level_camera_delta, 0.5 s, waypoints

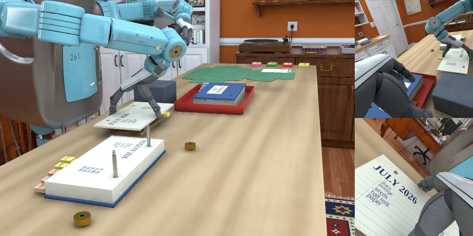R -124 278 1014, 0 100 0, -95 0 31, 96, tips 16 -25 117, 21 116 118, 4 116 120. L -5 135 1383, -33 86 -39, -51 19 84, 42, tips 15 -8 124, 15 -86 125, 6 -44 74. Base. Camera 309, -1 27 96, 100 2 0

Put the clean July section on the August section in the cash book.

R500452499500500500500t498516505i500485505m500491502 L500500500500500500499t500501500i500499500m500500499 B500500500
